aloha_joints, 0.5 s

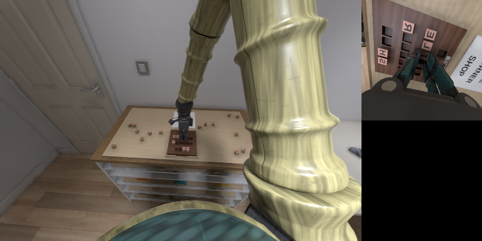R joints 147 3 0 126 -5 -21 119, 587 -236 59, -1 0 -100, 90 -43 -1, 19. Torso joints 623. Head -22 41. Camera 128 -32 620, 70 -28 -66, -37 -93 0
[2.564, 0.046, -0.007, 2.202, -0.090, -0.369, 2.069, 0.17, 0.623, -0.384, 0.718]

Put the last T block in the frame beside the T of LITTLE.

[2.560, 0.046, -0.008, 2.201, -0.088, -0.367, 2.067, 0.27, 0.623, -0.381, 0.718]
